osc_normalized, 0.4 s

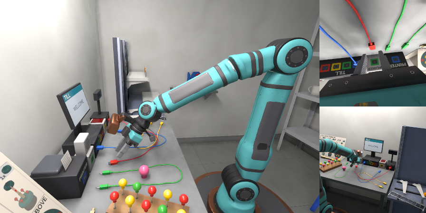R 579 -242 816, 63 -7 -77, 11 99 0, 34. Camera 703 371 1249, -43 -83 -34, -89 45 3

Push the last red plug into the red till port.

[0.043, -0.005, -0.095, 0.000, 0.000, 0.000, 0.38]
